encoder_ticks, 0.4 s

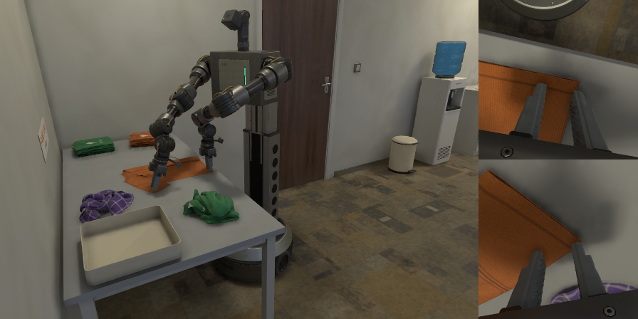R joints 65 -16 -76 11 -50 -36 123, 682 -43 805, 33 -13 -94, 39 92 1, 30. L joints 74 -5 -116 98 -68 -20 -11, 355 -2 804, 0 0 -100, 39 92 0, 27. Torso joints 812. Base. Camera 1463 1148 1454, -71 -60 -36, -64 77 -2
2792,1870,1186,2177,1480,1635,3448,30,2887,1995,729,3163,1275,1826,1927,27,812,0,0,2048

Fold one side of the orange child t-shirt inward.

2779,1879,1174,2206,1498,1621,3459,30,2875,1993,721,3154,1283,1817,1921,27,812,0,0,2048
